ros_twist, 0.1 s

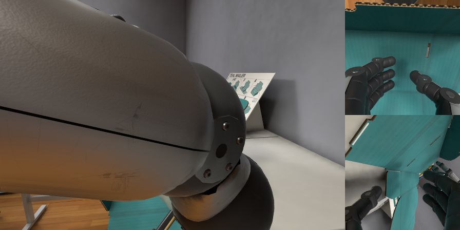R 593 -182 53, 1 86 -52, -77 34 54, 69, tips 0 -44 145, 23 42 147, 0 42 146, -23 43 147. L 517 60 46, 2 -2 -100, 4 100 -2, 24, tips 0 21 143, 23 -20 146, 0 -20 146, -23 -20 146. Base. Camera 538 -509 269, 12 97 -22, 99 -12 -1

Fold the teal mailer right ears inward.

right_twist: {linear: {x: 0.000, y: 0.000, z: 0.000}, angular: {x: 0.04, y: 0.01, z: -0.02}}
right_gripper: {position: 0.070}
right_thumb: {thumb_x: 0.000, thumb_y: 0.000, thumb_z: 0.000}
right_index: {index_x: 0.000, index_y: 0.000, index_z: 0.000}
right_middle: {middle_x: 0.000, middle_y: 0.000, middle_z: 0.000}
right_ring: {ring_x: 0.000, ring_y: 0.000, ring_z: 0.000}
left_twist: {linear: {x: 0.003, y: -0.001, z: -0.012}, angular: {x: 0.04, y: 0.00, z: 0.04}}
left_gripper: {position: 0.030}
left_thumb: {thumb_x: 0.000, thumb_y: 0.000, thumb_z: 0.000}
left_index: {index_x: 0.000, index_y: 0.000, index_z: 0.000}
left_middle: {middle_x: 0.000, middle_y: 0.000, middle_z: 0.000}
left_ring: {ring_x: 0.000, ring_y: 0.000, ring_z: 0.000}
cmd_vel: {linear: {x: 0.000, y: 0.000}, angular: {z: 0.00}}
